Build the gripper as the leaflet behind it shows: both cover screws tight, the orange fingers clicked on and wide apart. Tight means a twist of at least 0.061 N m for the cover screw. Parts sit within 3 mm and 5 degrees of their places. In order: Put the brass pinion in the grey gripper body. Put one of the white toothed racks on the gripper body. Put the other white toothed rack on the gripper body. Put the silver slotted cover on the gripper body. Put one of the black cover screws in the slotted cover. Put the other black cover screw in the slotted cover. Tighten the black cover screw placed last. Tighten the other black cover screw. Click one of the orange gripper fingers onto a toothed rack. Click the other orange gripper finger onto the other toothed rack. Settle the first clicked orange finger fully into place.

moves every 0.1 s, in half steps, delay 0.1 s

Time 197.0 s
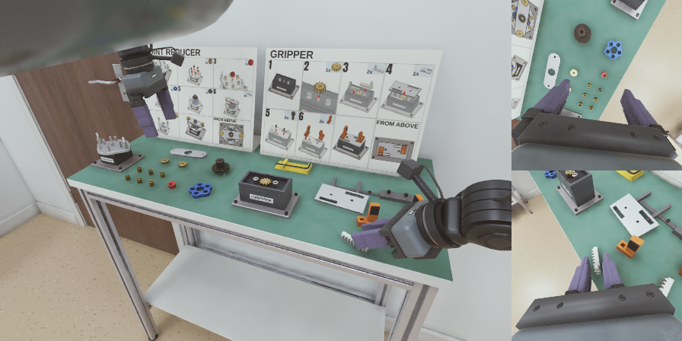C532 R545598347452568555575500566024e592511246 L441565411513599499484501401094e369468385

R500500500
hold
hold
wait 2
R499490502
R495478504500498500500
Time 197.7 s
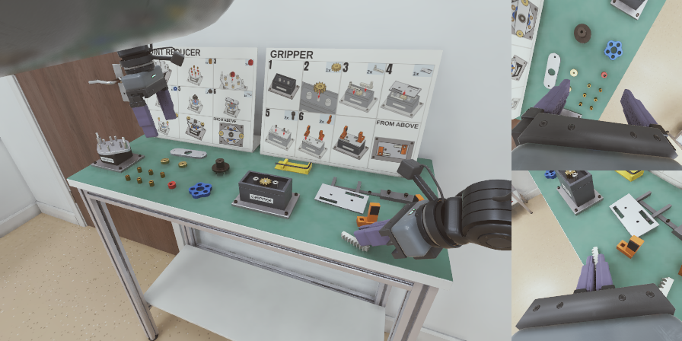C532 R545598347452568555575500566007e592511246 L441565411513599499484501401094e369468385

R486466515500494500500e503500506
R475458530500492500500
R459456546500486500500
R448456560500480500500
R440462569499478502500
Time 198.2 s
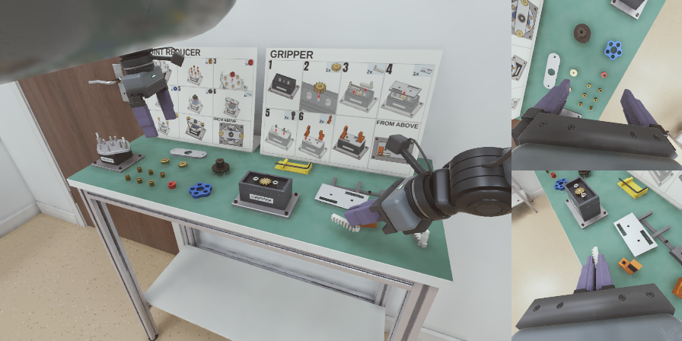C532 R537588355447568551569499573007e592514254 L441565410513599499484501401094e369468385

R435468575500476500500
R429474577500474500500
R431480578498474499500
R437486572498476499500
R443490564500480500500
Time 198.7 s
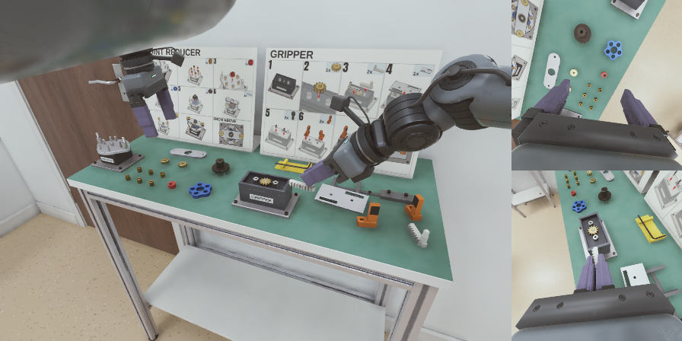C532 R519580376436568536550500587007e583520284 L441565411513599499484501401094e369468385

R454496550500484500500
R468500535500488500500
R484500519
hold
hold
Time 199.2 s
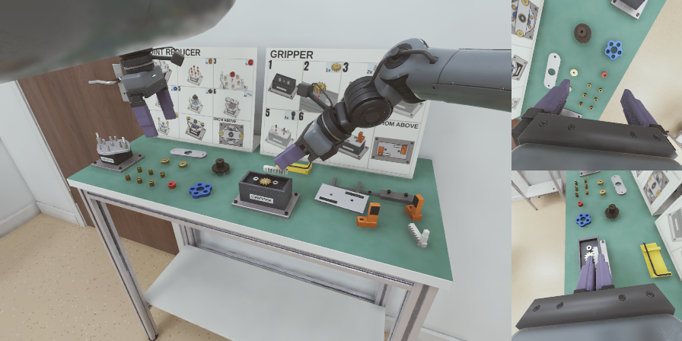C532 R510579386433568529540500592007e578519296 L440565411513599499484501401094e369468385

hold
hold
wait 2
R500504500
R500508500
R500514500
